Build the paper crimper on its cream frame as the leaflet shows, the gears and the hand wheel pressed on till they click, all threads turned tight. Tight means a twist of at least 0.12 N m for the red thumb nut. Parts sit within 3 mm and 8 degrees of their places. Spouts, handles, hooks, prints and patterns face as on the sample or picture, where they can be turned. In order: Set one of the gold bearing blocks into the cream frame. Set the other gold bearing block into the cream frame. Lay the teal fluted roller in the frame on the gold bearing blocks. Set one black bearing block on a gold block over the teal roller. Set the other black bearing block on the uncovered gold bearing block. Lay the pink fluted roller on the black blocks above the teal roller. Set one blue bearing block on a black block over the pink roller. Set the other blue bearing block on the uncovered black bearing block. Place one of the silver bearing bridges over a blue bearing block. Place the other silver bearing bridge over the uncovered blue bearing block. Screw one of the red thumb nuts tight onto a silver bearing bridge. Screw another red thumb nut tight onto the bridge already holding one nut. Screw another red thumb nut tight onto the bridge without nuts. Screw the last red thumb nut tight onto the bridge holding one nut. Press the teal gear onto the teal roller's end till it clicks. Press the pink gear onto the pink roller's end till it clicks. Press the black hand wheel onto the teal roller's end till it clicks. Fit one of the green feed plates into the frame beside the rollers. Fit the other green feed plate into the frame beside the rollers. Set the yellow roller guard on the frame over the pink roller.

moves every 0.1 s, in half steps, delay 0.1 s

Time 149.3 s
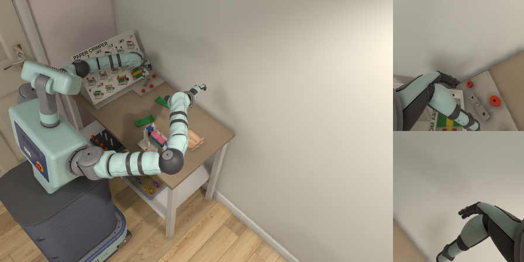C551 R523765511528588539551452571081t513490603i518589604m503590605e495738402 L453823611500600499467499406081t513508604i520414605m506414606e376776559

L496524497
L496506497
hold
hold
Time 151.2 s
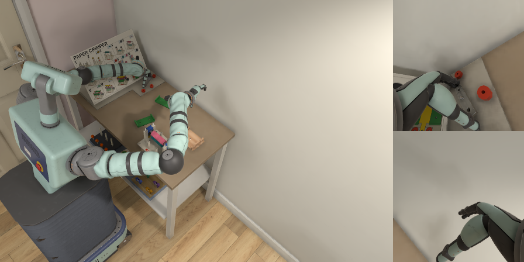C551 R523765511528588539551452571081t513490603i518589604m503590605e495738402 L453839611500600500468500405081t513508604i520414605m506414605e379784555

hold
hold
Lt500496500i500502500m500503500
Lt500494500i500504500m500505500
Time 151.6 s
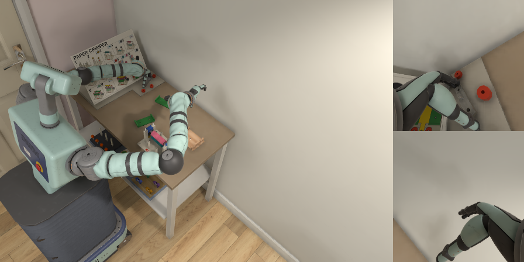C551 R522765511528588539551452571081t513490603i518589604m503590605e495738402 L453839611500600500468501405081t513508604i520414605m505414605e379784555

Lt500494500i500504500
Lt500494500i500504500m500506501
Lt500494500i500504500m500507501
Lt500498500i500505500
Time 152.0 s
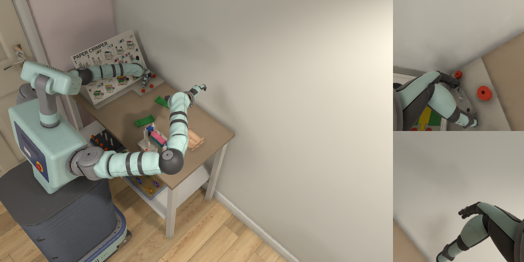C551 R523765511528588539551452571081t513490603i518589604m503590605e495738402 L453839612500600501468501405073t513502604i520419605m505415604e379784555

Li500499500
Li500499500
hold
hold
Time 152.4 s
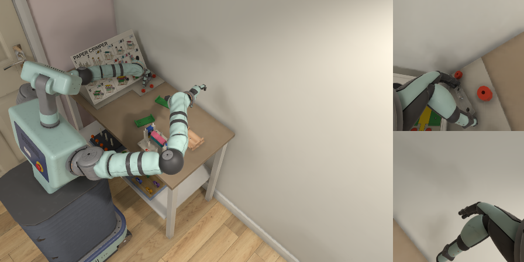C551 R523765511528588539551452571081t513490603i518589604m503590605e495738402 L453839612500600501468501405072t513501604i520418605m505415605e379784555

Lt500495501i500502501m500503501
Lt500489501i500505501m500506501
Lt500484501i499508501m500509501
Lt500483500i499508501m500510501
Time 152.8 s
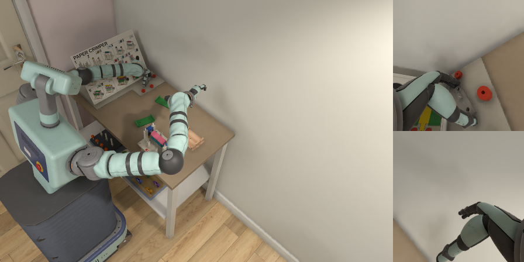C551 R522765511528588539551452571081t513490603i518589604m503590605e495738402 L453839611500600500468501405071t513500604i520418606m505415605e379784555

hold
Lt501486500i499509501
hold
hold
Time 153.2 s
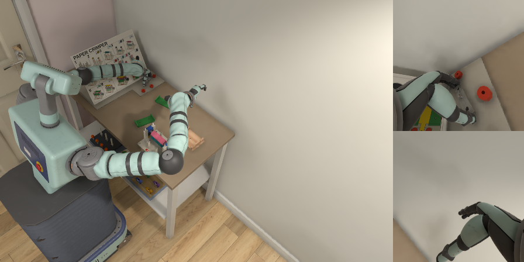C551 R523765511528588539551452571081t513490603i518589604m503590605e495738402 L453839611500600500468500405068t512497605i520418605m505416605e379783555

L497478491
L499456480
L506446450
L513450421e488488510
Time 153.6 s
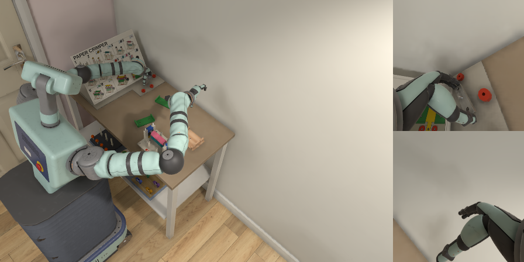C551 R523765511528588539551452571081t513490603i518589604m503590605e495738402 L454832606500600500468500405068t513498605i520418605m505418605e376782558

L516454407e497488506
L517458401500502500500
L517462399500506500500
L515466399500510500500
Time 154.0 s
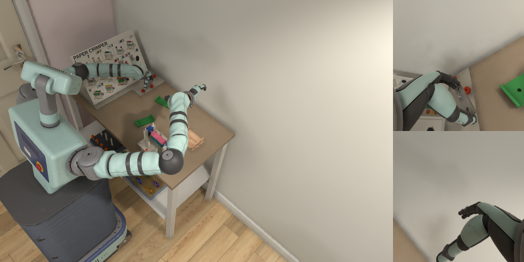C551 R523765511528588539551452571081t513490603i518589604m503590605e495738402 L458823585501600501466501406068t513498605i520418605m505418606e374780559

L513468399498512500500
L511470398498512502500
L511472396500514502500
L509472396500516500500e524490488
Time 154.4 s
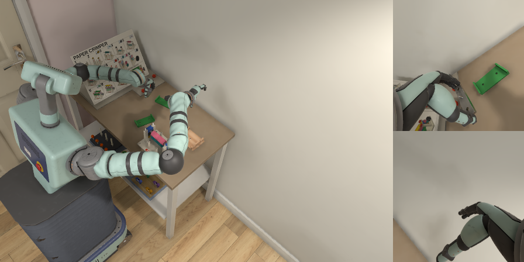C551 R523765511528588539551452571081t513490603i518589604m503590605e495738402 L461817563501600501457501410068t513498605i520418605m505418606e377780557

L507474396498516500500e527486486
L507476396498516502500
L507476396498516502500
L503476397498516500500
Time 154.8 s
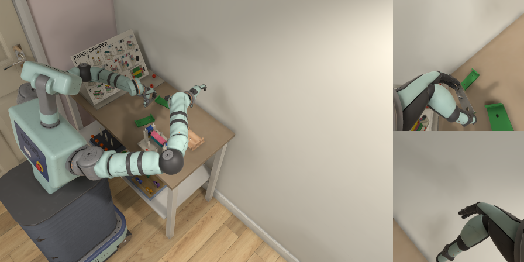C551 R523765511528588539551452571081t513490603i518589604m503590605e495738402 L464813543500600501448501415068t513498605i520418605m505418606e382778555

L503476397498516500500
L503476397498516502500
L501472399500516502500
L500468403500514500500
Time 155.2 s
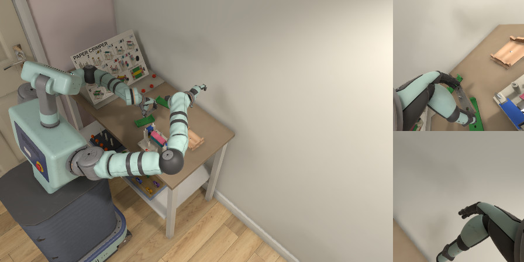C551 R523765511528588539551452571081t513490603i518589604m503590605e495738402 L465808520500600500438500422068t513498605i520418605m505418606e390774549

L502464417498512500500
L502468438498510500500
L500498465
L498528489500502500500
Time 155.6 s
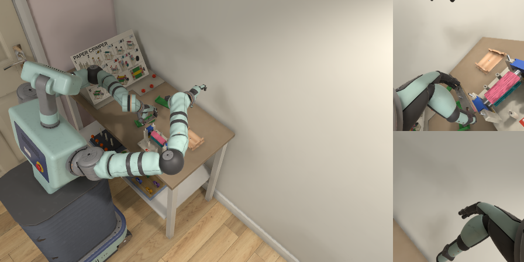C551 R523765511528588539551452571081t513490603i518589604m503590605e495738402 L466803503500600500431500427068t513498605i520418605m505418606e399768541

L498524500
L498506502
hold
hold
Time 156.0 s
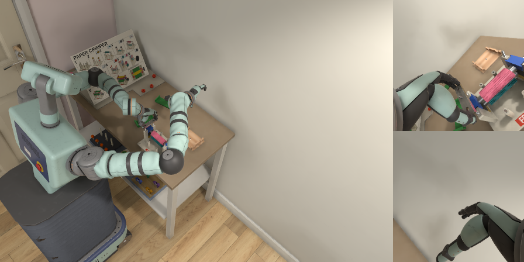C551 R523765511528588539551452571081t513490603i518589604m503590605e495738402 L466807503500600500431500428068t513498605i520418605m505418606e399771541

hold
hold
L496498501
L495498503
hold
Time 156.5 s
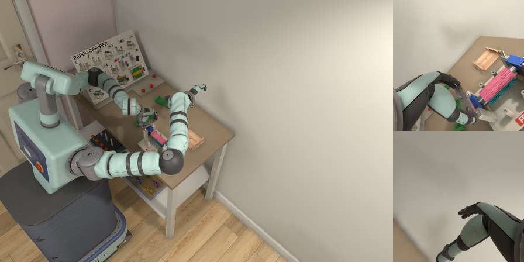C551 R523765511528588539551452571081t513490603i518589604m503590605e495738402 L466807503500600500431500428068t513498605i520418605m505418606e399771541

hold
hold
L498498500
L498500498504500503500
L496502497505500505500i500510501m499506500
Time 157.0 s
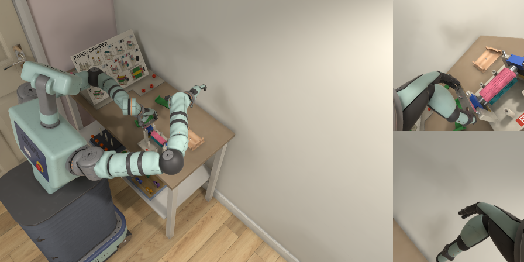C551 R523765511528588539551452571081t513490603i518589604m503590605e495738402 L466807504500600500431500427068t513498605i520418605m505418606e398771541

L496502497505500505500e508506489
L498504498506498503500
L498506498
L496506499
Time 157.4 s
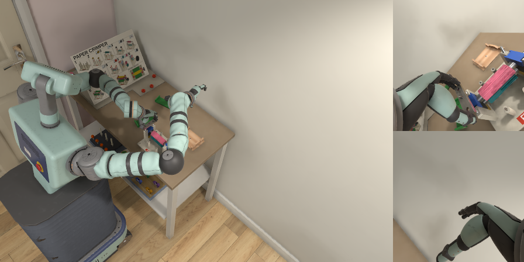C551 R523765511528588539551452571081t513490603i518589604m503590605e495738402 L466809503496600504432501427068t513498605i520419605m505418605e400771539

L496506499
L496506499
L496506499
L498506500
